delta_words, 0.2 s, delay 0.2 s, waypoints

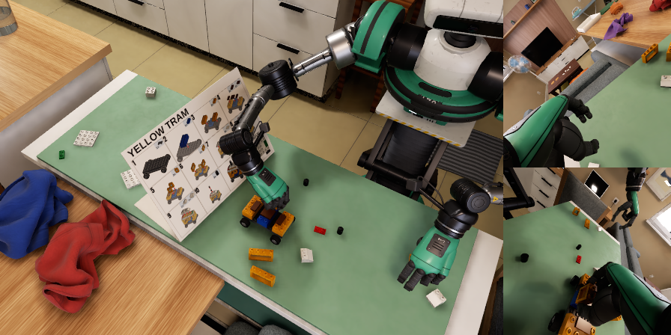R 59 931 616, 0 100 -1, 83 0 -56, 14, tips 15 27 124, 16 68 125, 6 45 63, -10 43 56, -22 42 51. L 361 872 392, -1 100 0, 59 0 81, 39, tips 15 -20 125, 24 -74 126, 6 -74 126, -10 -40 66, -21 -39 59. Base. Camera 1017, 0 78 62, 100 0 0

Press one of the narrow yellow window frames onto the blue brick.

R left 1 down 4 near 2 tipaway 0 close 14t503521493i502478493m500500500r501499500l501500500 L right 0 close 1t500499499i500500500m500500499r500500499l500500500 B500500500
